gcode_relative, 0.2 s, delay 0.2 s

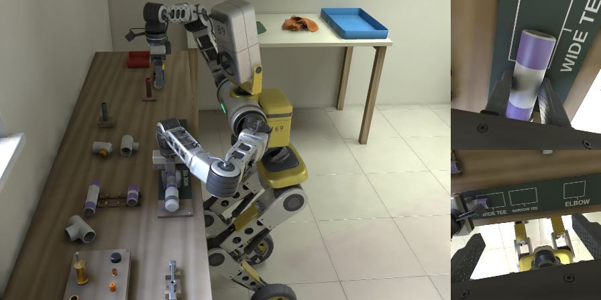R 341 10 336, 0 0 -100, 0 -100 0, 110. L 327 213 33, 0 1 -100, -100 10 1, 32. Base. Camera 427 1507 953, -18 -83 -52, -98 20 2

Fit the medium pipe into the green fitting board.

T2 G91 G1 X1.0 Y10.3 Z0.0 A1.4 B0.0 C0.2 S0.0
M100 (base) -0.1 -0.6 -0.1
